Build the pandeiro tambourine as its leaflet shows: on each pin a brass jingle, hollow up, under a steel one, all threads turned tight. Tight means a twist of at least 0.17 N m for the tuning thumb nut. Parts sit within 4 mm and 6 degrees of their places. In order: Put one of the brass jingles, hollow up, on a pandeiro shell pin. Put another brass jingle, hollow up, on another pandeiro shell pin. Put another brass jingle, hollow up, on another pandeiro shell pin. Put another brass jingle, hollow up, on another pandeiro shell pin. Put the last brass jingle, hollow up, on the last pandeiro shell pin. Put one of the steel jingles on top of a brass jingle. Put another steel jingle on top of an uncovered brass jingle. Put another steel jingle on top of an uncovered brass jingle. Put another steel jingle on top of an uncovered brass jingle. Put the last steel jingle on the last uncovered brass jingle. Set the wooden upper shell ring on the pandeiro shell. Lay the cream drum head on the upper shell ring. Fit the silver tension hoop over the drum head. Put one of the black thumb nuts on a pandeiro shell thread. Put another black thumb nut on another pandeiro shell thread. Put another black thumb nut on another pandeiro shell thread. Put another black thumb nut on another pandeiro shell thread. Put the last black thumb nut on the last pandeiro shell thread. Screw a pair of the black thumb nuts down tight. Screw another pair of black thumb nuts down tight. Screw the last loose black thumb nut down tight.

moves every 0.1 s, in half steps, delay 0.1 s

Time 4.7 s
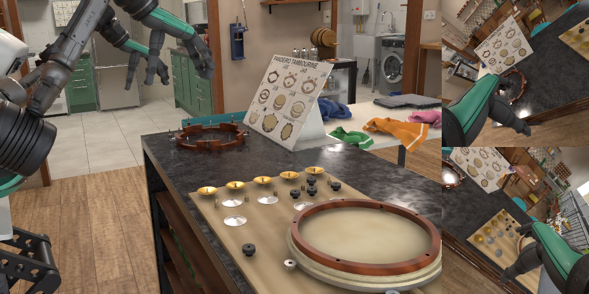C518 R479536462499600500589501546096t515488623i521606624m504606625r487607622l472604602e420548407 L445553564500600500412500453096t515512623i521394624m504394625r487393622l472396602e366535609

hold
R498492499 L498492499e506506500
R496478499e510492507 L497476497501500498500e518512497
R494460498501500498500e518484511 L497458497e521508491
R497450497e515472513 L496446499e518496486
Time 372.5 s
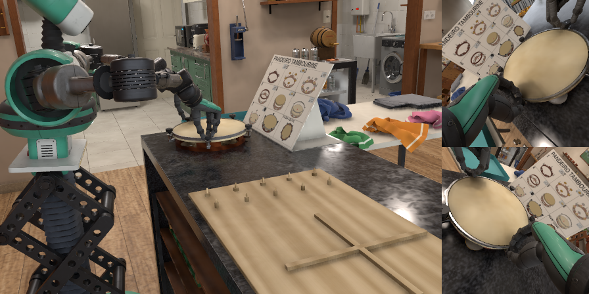C518 R484601583502600502565497576013t519533624i524559624m507563625r490543556l478542551e453539480 L465600650503600500402503521013t517468624i526439626m506440625r490457556l478458551e366544698

L501496503498544499500
hold
hold
hold
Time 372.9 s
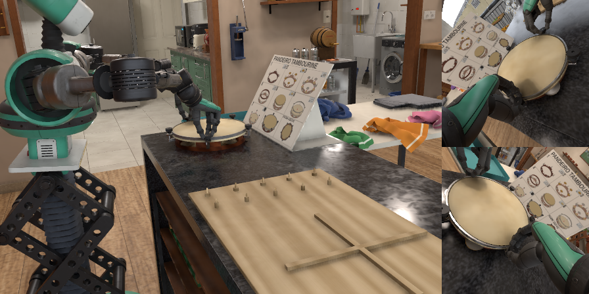C518 R484601583502600502565497576014t518533624i524559624m508563625r490543556l478542551e453539480 L465600650503600498412504547013t516468624i526439626m506440625r490457556l478458551e366544698

L497498501502534501500
Rt501530487 L499498502502560501500
L502496501498546499500
L500498500498518499500
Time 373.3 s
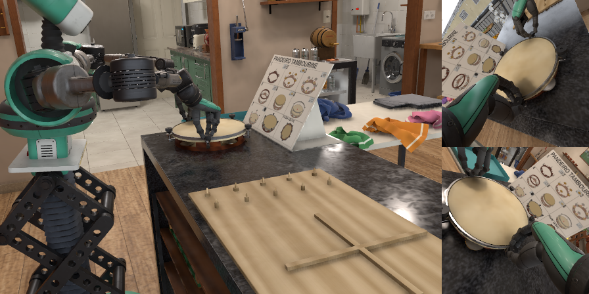C518 R483601583502600502565497576014t518533624i524560624m508563625r490543556l478542551e453539480 L465600650502600498424503565013t516468624i526438626m506440625r490457556l478458551e369543698

hold
hold
L497498501502534501500i494522491
L499498502502560501500e545482497
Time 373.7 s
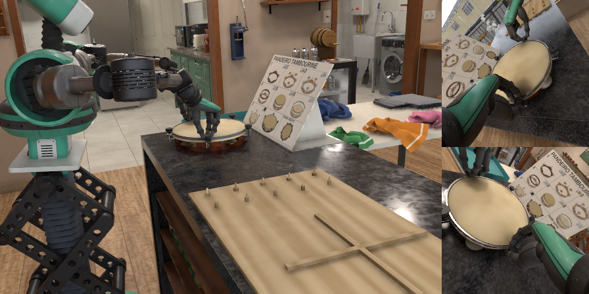C518 R484601583502600502565497576014t518533624i524560624m508563625r490543556l478542551e453539480 L465600650503600497429504570013t516468624i526438626m506440625r490457556l478458551e370543698

Rt500530487i498489496 L502496501500546500500
Lt496472488i497524490m501511495
L497498501
L497498501500502500500t494471487i498525490
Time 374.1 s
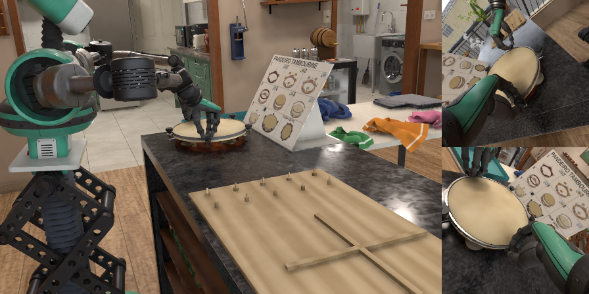C518 R484601583502600502565497576014t517533624i524560624m508563625r490543556l478542551e453538480 L465600650501600497452503587014t519468624i522436627m505441625r490457556l478458551e376540697

L497498501
Lt493472488m500510495
Lt492474489m500509496
Rt499523491i498491497m498485493 Lt495481493i493518493m500506497
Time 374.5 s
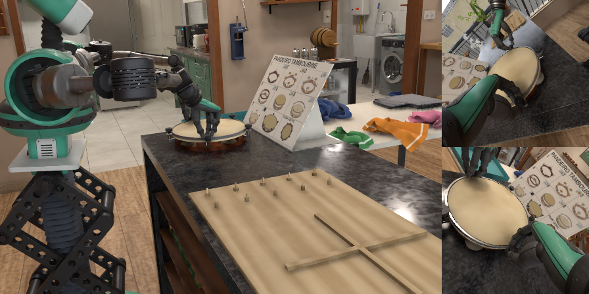C518 R484601583502600502565497576014t517533624i524560624m508563625r490543556l478542551e453538480 L465600650502600497452503587013t519468624i528439626m507441625r490457556l478458551e376540697

Rt500508498i499497499m499495498 Lt498493498i497506498m500502499
Rt500499500i500501500m500501500 Lt500501500i501500500m500499500
Rt500499500i500501500 Lt500501500i501500500m500499500
Rt500499500i500502500m501501500 Lt499502500i500499500m500498500
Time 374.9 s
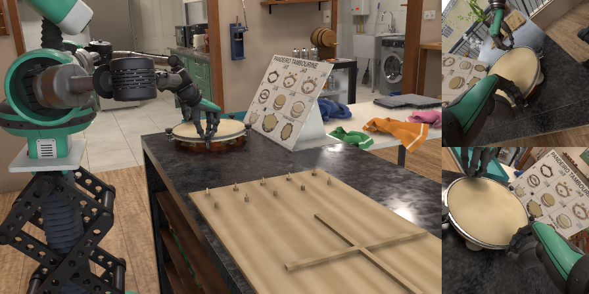C518 R484601583502600502565497576017t517531624i524561625m507565625r490543556l478542551e453538480 L465600650502600497452503588016t520469624i528436627m507440626r490457556l478458551e376540697

Rt500498500i500502500m500502500 Lt499502500i499499500m500498500
Rt500494500i500506500m500505500r500499501l500499501 Lt499506500i499495499m500493500r500501501l500501501
Rt499490500i500510501m499509500r500499502 Lt498510500i500490498m500487499r500503503
Rt498492500i500508501m499506500r500498506l500499504 Lt497508500i497491498r500502506l501502505
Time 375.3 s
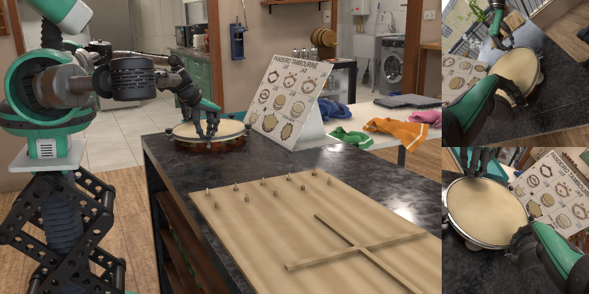C518 R484601583503600503565496576026t517527624i524566625m508569625r490542556l478541551e452538480 L465600650502600497452503588025t519473624i527432626m507435626r490458557l478459551e376540697

Rt498496500m499502500r500499504l501499504 Lt497504500i497496499m500495500l501501503
Rl501499506 Lr500500503l501501505
Rr500498503 Li499502500r500500502l500501504
Rr500498503l500499504 Lr500500502
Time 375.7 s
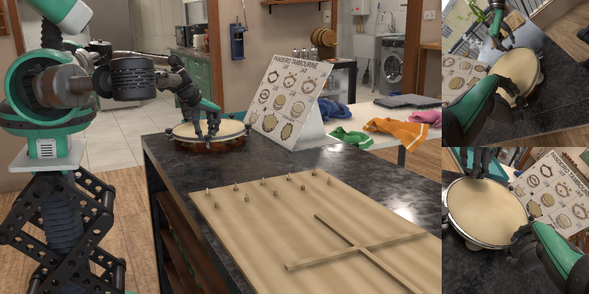C518 R484601583502600503565497576037t515521624i524572626m507573625r490541561l479539557e452538480 L465600650501600497452503588038t516479624i525426625m507427625r490460562l479461556e376540697

Ri500501500r500499503l500500502 Lr500500502
Lr500500502l500500501
Rr500501501 Lr500500502
Rr500501501
Rr500501501
R500498500 L500496500
R500488500 L502478501
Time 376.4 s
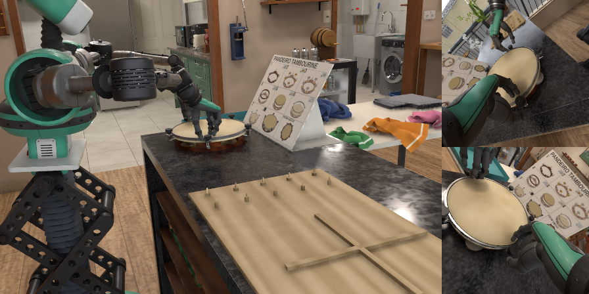C518 R484601583502600503565497576037t515521624i524573626m507573625r491540565l478539559e452538480 L465600650501600497452503588037t516479624i524427625m507427625r490460566l478461559e376540697

R498476499500498500500 L504458500500496500500
R495464502500494500500 L509456500500472500500
R493456505500488500500 L514464499500446500500
R488460509500476500500 L529472498500430500500
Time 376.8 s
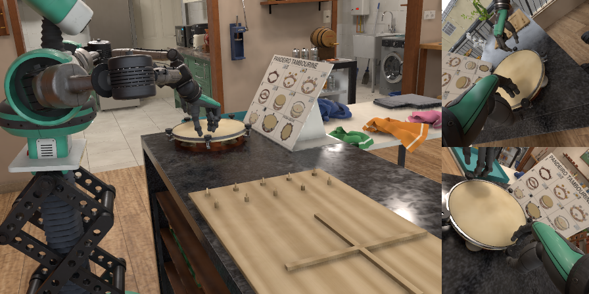C518 R483597583502600502564497577037t515521624i524573626m507573625r491540565l478539559e452537480 L466593651502600497445503584037t516479624i524427625m507427625r490460566l478461559e375539697

R483470514500464500500 L540478497500422500500e502484496
R475478520500456500500 L539488496500420500500e512478495
R468486526500452500500e507496513 L531494497501420498500
R468492526500450500500 L527498497501420498500
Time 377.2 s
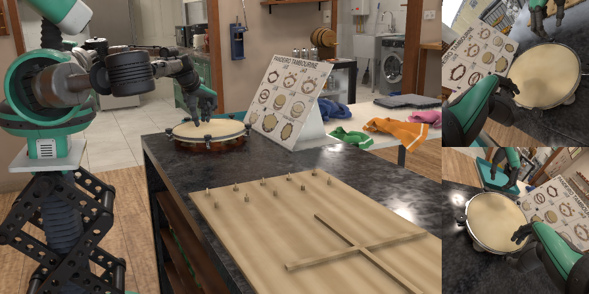C518 R479590586502600503544497590037t515521624i524573626m507573625r491540565l478539559e452535480 L473589650502600498409503542037t516479624i524427625m507427625r490460566l478461559e374537697

R471494523500448500500 L529496498501420498500
R472498521500446500500 L530498499500420500500
R472498521500446500500 L535498499502420501500
R470500522499446502500 L538502498502420501500e589454458
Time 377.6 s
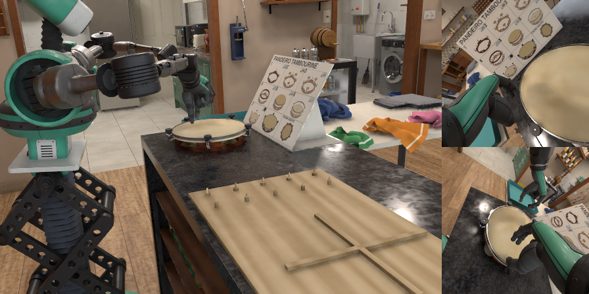C518 R473588591501600503506497600037t515521624i524573626m507573625r491540565l478539559e454537484 L479588650503600500401503484037t516479624i524427625m507427625r490460566l478461559e383531694

R468502526499446502500 L538502498503420499500e592454448
R467502527500446500500 L537500500503420499500
R465500526500446500500 L535502499502420501500
R466502525500446500500e517514553 L535504499502420501500
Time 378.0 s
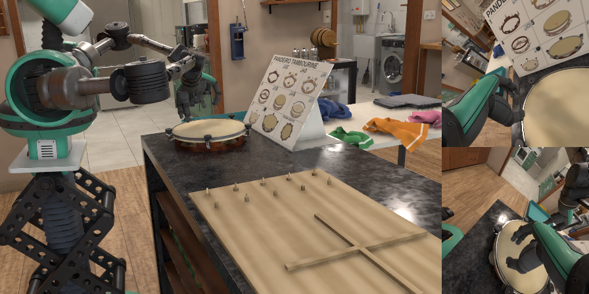C518 R466589597499600503467497594037t515521624i524573626m507573625r491540565l478539559e458542492 L487588650503600502427503431037t516479624i524427625m507427625r490460566l478461559e402523684

R468504526500446500500e515512556 L535504499502420501500e582496426
R470506525500446500500e513514560 L533504498502420501500e576504423
R470506525500448500500e509512562 L533506498502420501500e570518422
R468508526500448500500e507510566 L536508497500422500500e567530420
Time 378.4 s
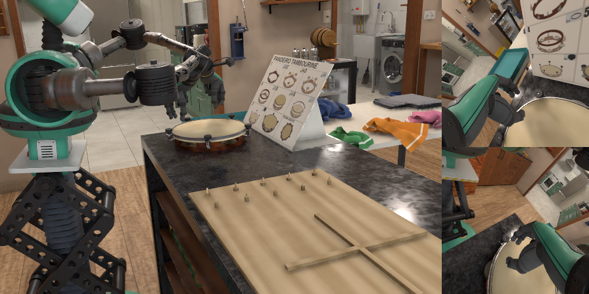C518 R459589602498600502432497573037t515521624i524573626m507573625r491540565l478539559e462545504 L495589650501600503479503402037t516479624i524427625m507427625r490460566l478461559e420523669

R465512526500450500500e505512566 L538510498500422500500e562540416
R471512523500456500500e500510557 L535510499500428500500e554548414
R479510518500464500500 L532510499501434498500e546552411
R483508511500474500500 L522508501501448498500e537548420
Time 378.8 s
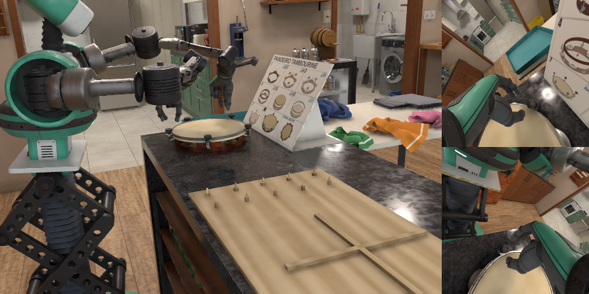C518 R452592607497600502410497544037t515521624i524573626m507573625r491540565l478539559e463547518 L502591649498600503535503407037t516479624i524427625m507427625r490460566l478461559e433531651

R487506507500482500500 L515508501501464498500e526542432
R494502503 L508502502501480498500
L502500501
R500500500498500499500
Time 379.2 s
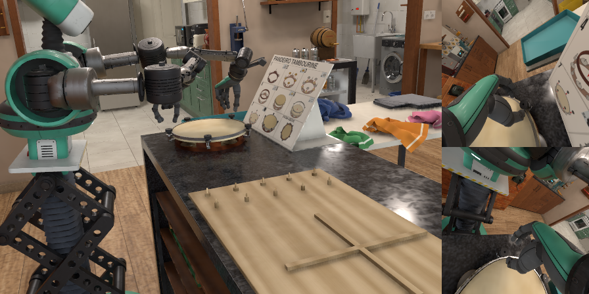C518 R450593609497600502405497530037t515521624i524573626m507573625r491540565l478539559e462548523 L506593649497600502561503421037t516479624i524427625m507427625r490460566l478461559e439539637

hold
hold
hold
hold
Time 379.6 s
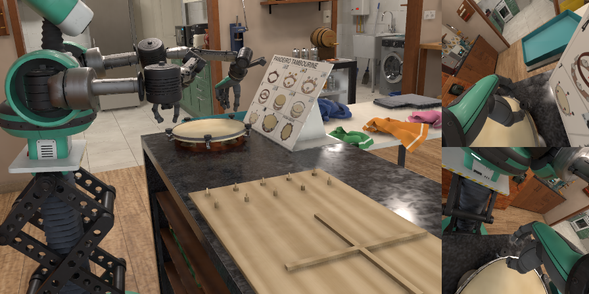C518 R450593609497600501405497530037t515521624i524573626m507573625r491540565l478539559e462548524 L506593649498600503561504421037t516479624i524427625m507427625r490460566l478461559e439539637

hold
R500500500
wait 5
R499512493 L499510497
R502526485 L498522495
R502530488 L500526496
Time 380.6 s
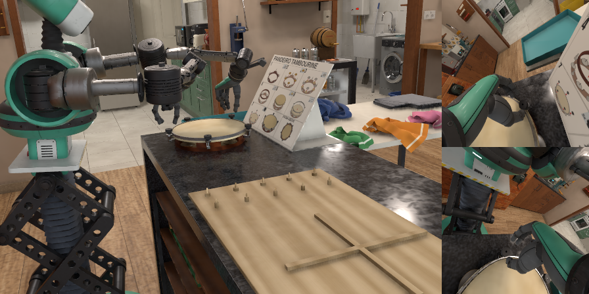C518 R450595608497600501405497530037t515521624i524573626m507573625r491540565l478539559e462548523 L506595649498600503561504421037t516479624i524427625m507427625r490460566l478461559e439540637

R501526494 L501520498
L500512500
R500504500502500501500
hold
